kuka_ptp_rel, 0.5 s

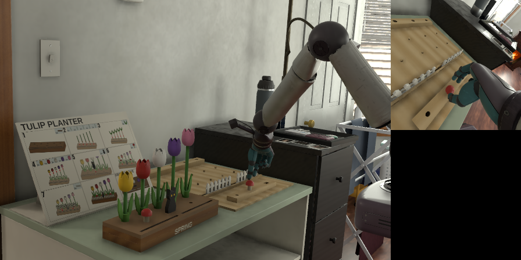R joints -29 42 -38 104 -24 20 97, 579 -86 82, 17 6 -98, 36 -93 0, 36, tips 15 21 124, 24 72 126, 6 72 125, -10 40 66, -21 39 60. Torso joints 613. Base. Camera -197 1248 495, 60 -78 -17, -79 -61 5

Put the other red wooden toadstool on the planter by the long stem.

PTP_REL {A1 -0.13, A2 2.15, A3 -0.12, A4 0.09, A5 0.39, A6 -1.73, A7 1.01}
